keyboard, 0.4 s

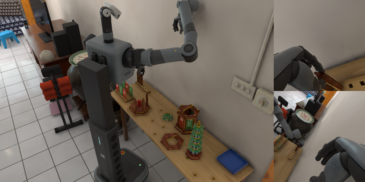R 271 595 1515, 1 100 0, -44 0 90, 38, tips 17 20 123, 26 74 125, 6 74 124, -13 40 67. L -8 1194 1894, 0 100 0, -65 0 -76, 1, tips 15 -34 123, 25 -60 124, 6 -44 69, -13 -41 61. Base. Camera 1345, -3 59 80, 100 4 0

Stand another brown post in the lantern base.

L> a2 r35 s11 e1 x1 middle 0 0 -3 ring 0 -1 -2
